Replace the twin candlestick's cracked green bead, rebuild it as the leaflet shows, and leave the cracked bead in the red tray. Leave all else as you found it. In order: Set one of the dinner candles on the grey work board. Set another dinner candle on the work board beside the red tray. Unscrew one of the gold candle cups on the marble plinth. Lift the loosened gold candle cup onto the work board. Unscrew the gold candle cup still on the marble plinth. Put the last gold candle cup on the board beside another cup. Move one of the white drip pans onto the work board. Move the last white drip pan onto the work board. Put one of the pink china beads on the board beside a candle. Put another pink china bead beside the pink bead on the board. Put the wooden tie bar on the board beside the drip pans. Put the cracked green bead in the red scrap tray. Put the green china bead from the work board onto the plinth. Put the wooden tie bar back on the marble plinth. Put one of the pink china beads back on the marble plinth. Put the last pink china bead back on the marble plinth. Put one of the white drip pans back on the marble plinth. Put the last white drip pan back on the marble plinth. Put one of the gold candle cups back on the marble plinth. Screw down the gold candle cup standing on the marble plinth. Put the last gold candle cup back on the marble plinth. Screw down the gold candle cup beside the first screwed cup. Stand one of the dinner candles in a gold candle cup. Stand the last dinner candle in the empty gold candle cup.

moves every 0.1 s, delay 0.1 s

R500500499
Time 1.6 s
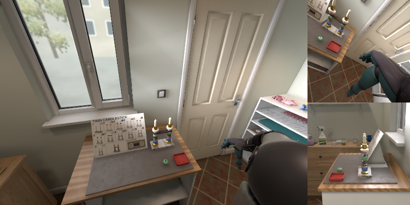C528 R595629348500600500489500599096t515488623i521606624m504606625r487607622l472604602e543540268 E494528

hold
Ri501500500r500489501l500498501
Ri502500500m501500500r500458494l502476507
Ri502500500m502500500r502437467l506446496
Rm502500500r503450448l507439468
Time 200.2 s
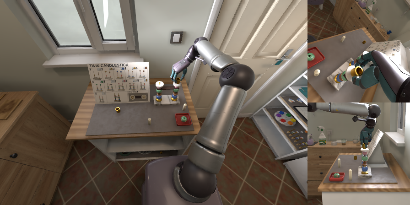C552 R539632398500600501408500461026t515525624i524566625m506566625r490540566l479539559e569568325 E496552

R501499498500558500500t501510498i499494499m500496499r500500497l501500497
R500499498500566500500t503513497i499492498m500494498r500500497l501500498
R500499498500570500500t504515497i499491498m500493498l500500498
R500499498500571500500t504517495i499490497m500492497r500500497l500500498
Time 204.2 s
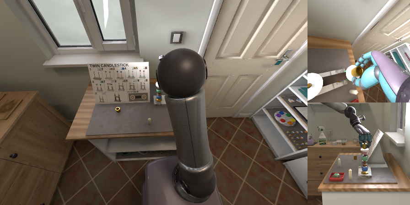C552 R540633398499600499555502583034t515522624i523571626m506571625r490541561l478540554e516539297 E496552

R501497499502457500500r500500502l500500502
R501497499502459500500r500500502
R501497500501458500500r500500502
R501498500501456501500r500500502l501500501
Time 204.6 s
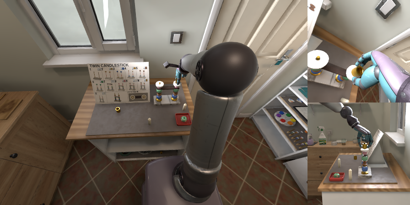C552 R540633398500600499506501600035t515522624i523571626m506572625r490541563l478540558e536536294 E496552

R501498500500453501500
R501497500501447502500r500499501
R500496500501440502500r500499501l500499501
R500497500501434502500
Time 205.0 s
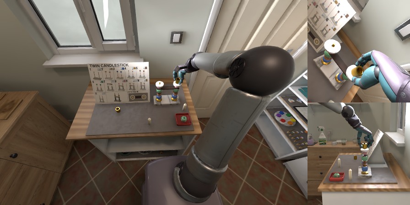C552 R540633398502600499453502588035t515522624i523571626m506572625r490541565l479540559e555540297 E496552

R501497500500431502500i500498500
R501498499500429502500t500504501i500494500m500496501
R502499499500429501500t500504501
R501500498500433501500t500505500i500494500m500495500
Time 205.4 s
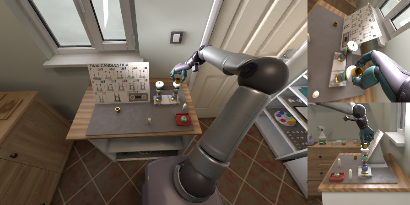C552 R539632398501600500404501528032t515523624i523569626m506571625r490540566l478539560e570554310 E496552

R501500498499441501500t500501500i500496500m500494500
R501500498499467500500t500507498i500496499m500498499
R501500498499501500500t501513497i499493498m500496498r500500498l501501498
R502499498499534500500t501520494i499490497m500494497r500500497
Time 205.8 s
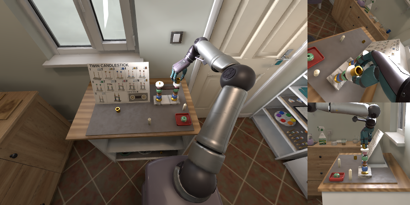C552 R539632398500600501408500461025t515525625i524566626m506565626r490540566l478539560e569568325 E496552

R501499498499555500500t501513497i499492498m500496499r500500497l501500497
R500499498500565500500t503514496i498491497m499495498r500500497l500500498
R500499498500569500500t504516496m499494498r500500497l500500498
R500499498500571501500t505518495i498490497m499493497r500500497l500500498
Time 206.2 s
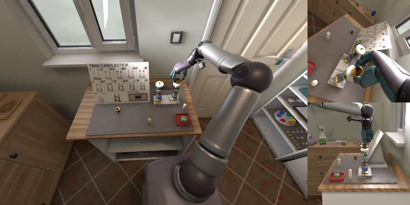C552 R540632398501600500401501511023t513527624i524565626m506565625r490540563l479539557e571558314 E496552

R500499499501571501500r500500497l501501498
R500499498501567500500m500494498l500501498
R500500498501559500500r500501497l500501498
R500500499501553500500
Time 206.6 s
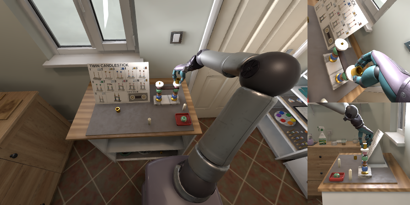C552 R540632398500600499441501580022t514527624i524565625m506564624r490540559l479540554e560542299 E496552

R500500499501548500500l500501498
R499499499501544500500
R499499499501542500500t505518495r499501499
R499499499500541500500
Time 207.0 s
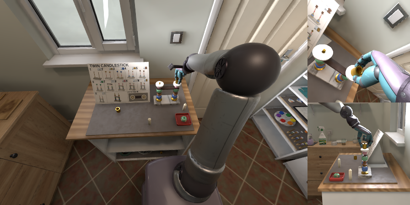C552 R540632398500600499496501600022t514527624i524565625m506564624r490541557l478542552e541536295 E496552

R499500499500543500500
R499499500500545499500r500502499
R499499500500549499500
R500499500500557498500e434528519
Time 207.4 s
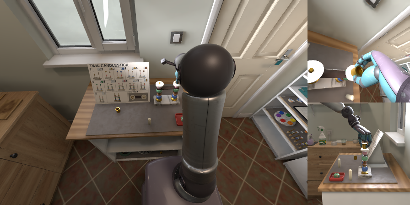C552 R540632398499600499544501590022t514527624i524565625m506564624r490542556l478542551e522538295 E496552

R500499500500564498500
R500499500500569498500
R500499501501570499500
R500499501500570499500
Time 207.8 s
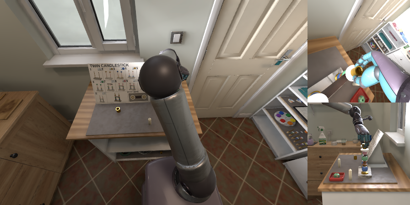C552 R541632398499600499592501539023t515527624i524565625m506564624r490543556l478542551e502548304 E496552

R500499500500568499500
R500500500499563499500
R501499499499547500500t504512497i499493498m500497499
R501499499499513500500t501503500i500498500m500499500
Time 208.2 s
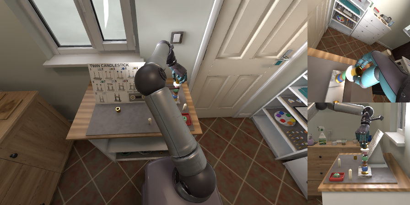C552 R540632398500600501592500461023t514527624i524565625m506564625r490543556l478542551e498565320 E496552

R501499499500479500500t501498500i500502500m500501500
R501499499500452500500t501497500i500504500m500503500
R500499499500438500500t501495500i500506500m500505500r500499501l500500501
R500499499500432500500m500506500r500498504l501498503
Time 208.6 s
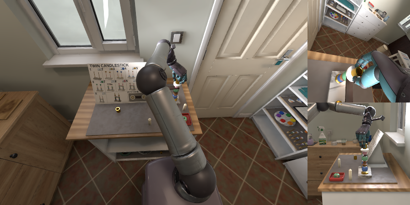C552 R540632398500600500595500467027t514524625i524567625m506566625r490543556l478542551e497564318 E496552

R500500499501430500500t501498500l501497504
R500500499501430500500m501502500r500499506l501497504
R499500498501432500500r500499505l500499505
R500499498501439500500r500500504
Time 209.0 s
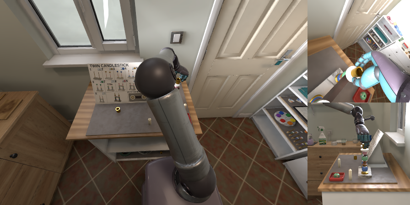C552 R541633398499600499589501546036t515521625i524572626m506572625r490541560l479539555e503547302 E496552

R500499499501446500500r500500502
R500498499501451500500r500500502
R500498500502456500500
R501497500502459500500
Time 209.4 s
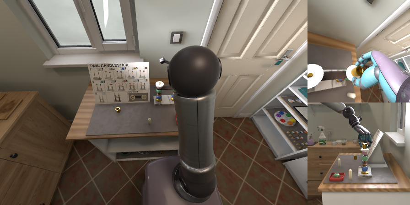C552 R540633398500600498540502592036t515521625i524572626m507572625r490540565l478539559e522538296 E496552

R501497499501461500500l500500501
R501497499501459501500
R501498500500456501500
R501498500500453502500
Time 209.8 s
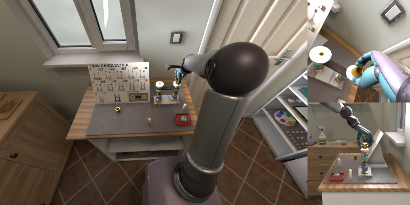C552 R540633398501600499492501600036t515521625i524572626m507572625r490540566l478539560e541536295 E496552

R501497500501447502500
R500497500501439502500
R501497500501433502500
R501497500500430502500t500503500i500497500m500498500
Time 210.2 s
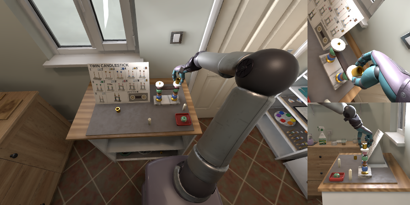C552 R540633398502600499437502577036t515521625i524572626m507572625r490540566l478539560e561543300 E496552

R502498499500430502500t500506500i500494500m500495500
R501499499499430502500i500494500
R501500498499435501500t500505500i500494500m500495500
R501500499499441501500t500499500i500498500m500495501
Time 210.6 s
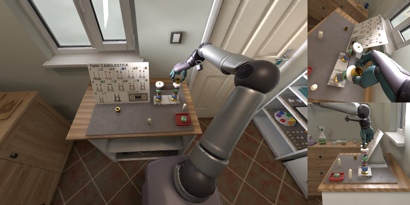C552 R539632398501600501400501506027t515525625i524567626m507568625r490540566l478539560e571559315 E496552

R501499498499458500500t500503499i500497499m499500500
R501499498499477500500t500510498i499494498m500498499r500500499l501501498
R502499498499491500500t501517495i499490497m500495497r500500497
Rl501501497
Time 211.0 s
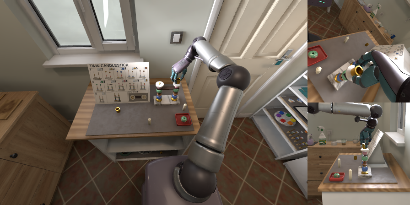C552 R540632398500600501412500453025t515526624i524566626m506566625r490540566l478539559e568571327 E496552

Rt501514497r500500497
Rt502515496i498489497m499493497r500500497l500500498
R500499498500505500500t502518495i498488497m499492497r500500497l500500498
R500499498500520500500t503518495r500500497l500500498
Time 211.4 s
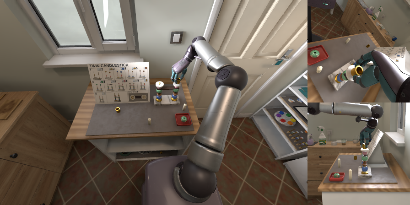C552 R540632398500600500413500451023t515528624i524566626m506565625r490540562l479540556e568571328 E496552

R500499497500537500500t503515496i498490497m500494498r500500497l500501498
R500499497500553500500t503513496m500495498l500501498
R500499498500563500500t504515496i498490497r500501498l500501498
R500499498500569500500t504518495i498489497m500494498l500501498
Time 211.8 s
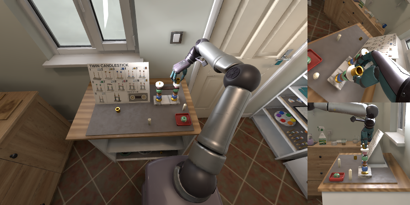C552 R540633398500600500401500484023t513527624i524565626m506565625r490540558l478541553e571564320 E496552

R500499498500571500500t505519495m500493498r500501499l500501498
R500500498501571500500r499501499
R500500498501569500500
R500500498501562500500r500501499
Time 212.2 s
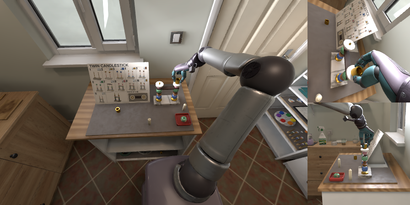C552 R540633398501600499421501561022t514527624i524565626m506564625r490541557l478542551e566547303 E496552

R500500498501555500500
R500500498501550500500
R500500498501545500500
R499500498501542500500
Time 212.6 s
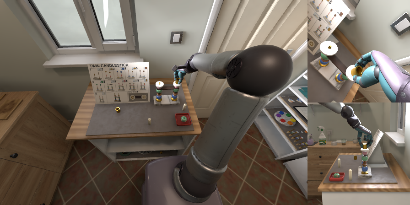C552 R540633398500600499478501597022t514528624i524565626m506564625r490542556l478542551e548537295 E496552

R499500498500540500500
R499500499500541500500
R500500499500543499500
R500500499500546499500
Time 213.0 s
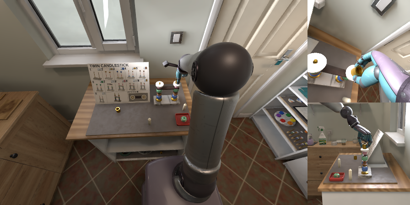C552 R540633398499600499526501597022t514528624i524565626m506564625r490542556l478542551e529536295 E496552

R500500499500552498500i498487496r499501500
R500499499500560499500
R500499500500567498500
R500499500500570498500
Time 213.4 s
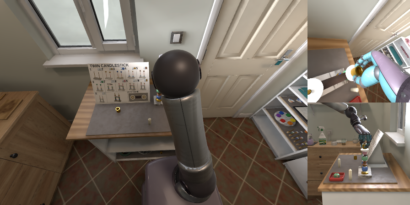C552 R540633398499600499576502565022t515527624i524565626m506564625r490543556l478542551e509543299 E496552

R500499500500571498500
R500500499500570499500
R500500499500565500500t506520494i498489496
R500500499500558500500t505518495i498490497m500495498
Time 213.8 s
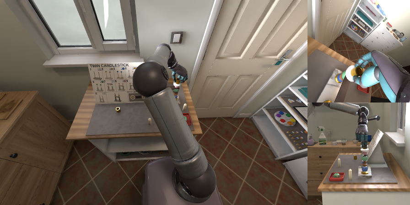C552 R540632398500600500599500488022t514527624i524564626m506564625r490543556l478542551e498559314 E496552

R501500499499530500500t502508498i499495499m500498499
R501500499499495500500t500499500i501500500m500501500
R501499499500463500500t500497500i500502500m500502500
R501499499500444500500t500496500i500505500m500504500
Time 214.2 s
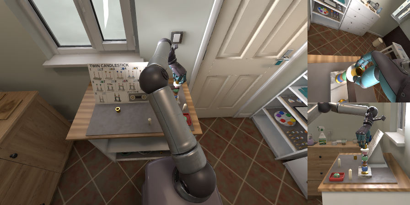C552 R540633398500600500586500449024t513526624i524565626m506565625r490543556l478542551e499568323 E496552

R500499499500435500500t500495500i499508500m500507500r500499502l500499501
R500500499500431500500t501497500i500505500m500505500r500500504l501498505
R500500498500429500500t501499500r500499504l500499504
R500500498501429500500r501497504l501498504
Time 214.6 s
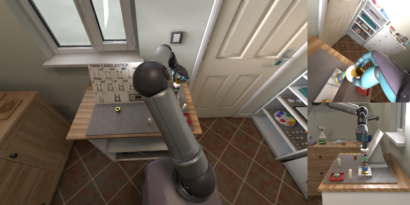C552 R541633398499600500599501516036t514521625i524572626m506571625r490542558l478541553e499553308 E496552

R499500498501435500500r500497504l501498503
R499499499502443500500r500499505l501499503
R500498499502449500500m501500501
R500498499502454500500l500500501
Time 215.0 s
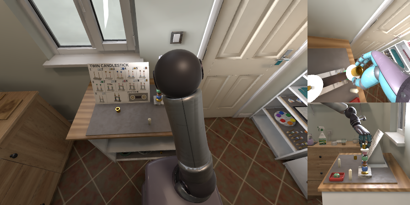C552 R540633398499600499559502581036t514521624i524572626m506572625r490540564l479538557e515540297 E496552

R501497499501457500500l500500501
R501497500501459500500l500500501
R501497500501460500500
R501497500501458501500
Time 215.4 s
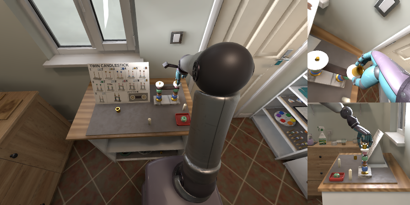C552 R540633398500600499510501599036t514521624i524572626m507572626r490540566l478539559e534536295 E496552

R501498500501455501500
R501497500501450502500
R500497500501442502500
R500497500501436502500
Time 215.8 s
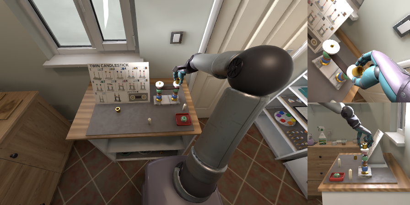C552 R540633398501600499459502591036t514521624i524572626m507572626r490540566l478539559e554539297 E496552

R501497500501432502500
R502498500500430502500t501506500i500494500m500494500
R502498499500429502500
R502499499500431501500i500493500m500494500
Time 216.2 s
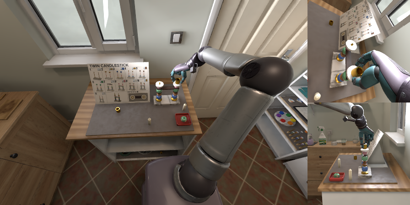C552 R539633398501600500407501536033t515522624i524571626m507571626r490540566l478539559e570552308 E496552

R501500498500438501500t500501499i500498499m500498499
R501500498499454500500t500506498i499496498m500497498r500500499
R501500498499487500500t501514497i499493498m500494497r500500497l501501498
R501499498499521500500t501518495i499491498m499492497
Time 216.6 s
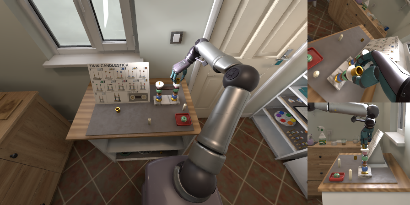C552 R540633398500600501407500464025t516526624i524566625m506566625r490540566l478539559e570568324 E496552

R501499498499548500500r500500497l501501497
R500499498500562500500t502517495i498490497m499491497r500500497
R500499499500569501500m500491497l500500498
R500499498500571501500r500500497l500500498
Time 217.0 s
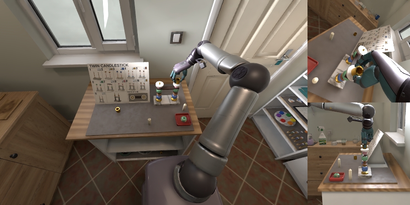C552 R540633398501600500400501503023t514528624i524565625m506565625r490540562l479540556e572560315 E496552

R500500499500571501500
R500500498500569500500r500501497l500501498
R500500498501562500500
R501500498501556500500r500501498l500501498
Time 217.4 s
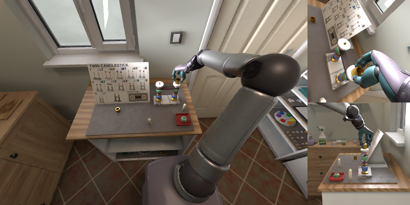C552 R540633398500600499434501575023t514528624i524565625m506565625r490540559l479540554e563544300 E496552

R501500498501550500500
R500500499501545500500
R500500499501542500500r500501499l500501499
R500500499500540500500
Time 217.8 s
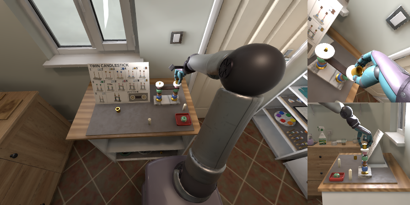C552 R540633398500600499490501600022t514528624i524565625m506565625r490541557l478541552e544537295 E496552

R500500499500541499500
R501500499500544499500r499501499
R501500499500546499500
R501500499500553499500
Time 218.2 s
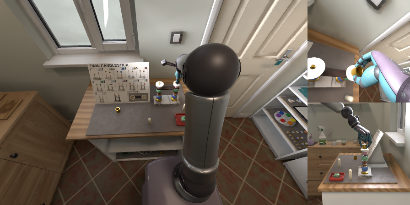C552 R540633398499600499538501593022t514528624i524565625m506565625r490542556l478542551e524537295 E496552

R501499499500561499500
R501499499500567498500
R501500499500570498500
R501501499500570498500
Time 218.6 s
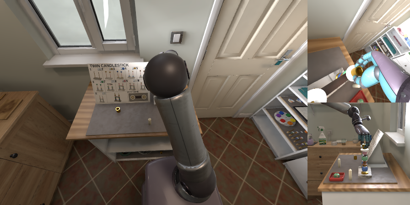C552 R540633398498600500587502549023t514527624i524565625m506565625r489543556l478542551e505546302 E496552

R501501498500570499500t505518495i499492498
R500501498499566499500
R500502499499560500500
R500502499499543500500t508518495
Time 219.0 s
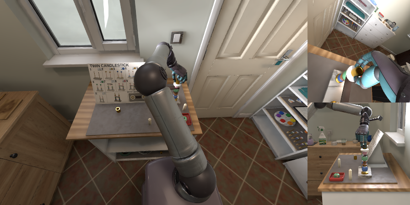C552 R540633398500600501595500470022t511527624i524564625m506565625r489543556l478542551e498563318 E496552

hold
Rt511518495
R501501499
R501501499500502500500t511518495i498491497
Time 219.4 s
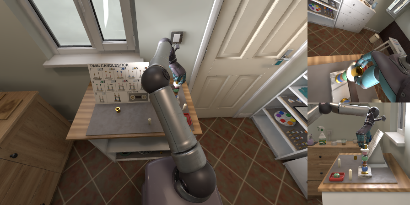C552 R540633398500600500578500437022t511528623i524565625m506565625r489543556l478542551e501571326 E496552

hold
R502500499500501500500
Rt506512497i498494498m500495498
R502496499t500503500i500499500m500499500
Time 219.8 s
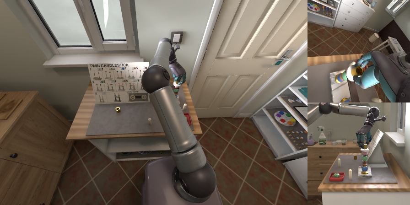C552 R540633398500600500577500437022t514527624i524565625m506564625r489543556l478542551e502571327 E496552

R502491499t498499500i500502500m500502500
R501481499t499497500i500504500m500504500
R499473498500499500500t500494500i500507500m500507500r500500501l500500501
R494473494500496500500t501492500i500508500m500508500r500500503l501498503
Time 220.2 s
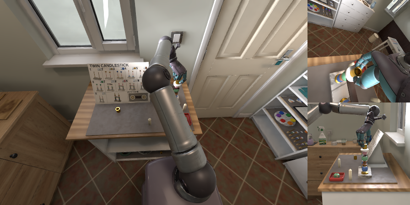C552 R540630398500600500577500436028t512524624i524568625m506568625r489543556l478542551e502570326 E496552

R487479489500491501500t502495500r500499503l501497504
R477489483500482501500t502498500r500498506l500499504
R470496479500472500500i499501500r500499504l500500502
R464503477500461500500r500500504l500500502
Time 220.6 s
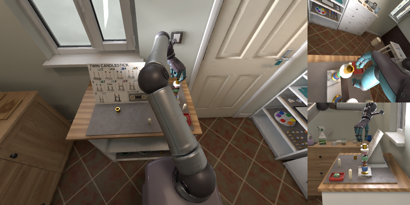C552 R535623394500600500585500448041t514519624i524575625m506575625r490541561l478540556e499565320 E496552

R462508478500453500500r500500502
R462511479500445500500r500500502l501500502
R463513480500440500500r500500502
R462514481500437500500l501500502
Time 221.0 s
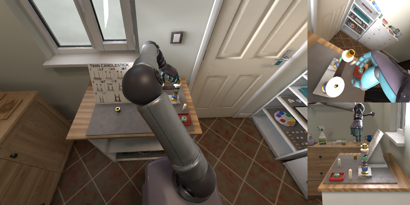C552 R522626387500600500600500502041t515519624i523575625m506575625r490541564l478540558e493552301 E496552

R462515482501437500500r500499501
R461516483501437500500r500499501
R461516484501437500500l500499501
R460517485501436500500
